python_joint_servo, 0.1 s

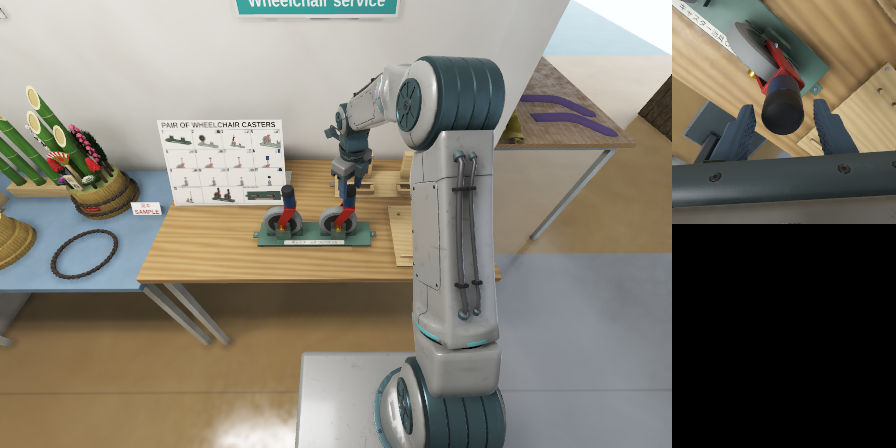R joints -3 37 11 92 -9 51 152, 605 109 212, 0 0 -100, 72 -69 0, 52. Torso joints 601. Base. Head 0 51. Camera 0 150 799, 63 0 -78, 0 -100 0
arm.servo_j([-0.058, 0.652, 0.197, 1.603, -0.151, 0.899, 2.649])
arm.gripper.move(0.052)
torso.move(0.601)
base.move(0.000, 0.000, 0.000)
head.move(0.000, 0.890)

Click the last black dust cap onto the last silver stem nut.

arm.servo_j([-0.058, 0.633, 0.198, 1.594, -0.144, 0.926, 2.644])
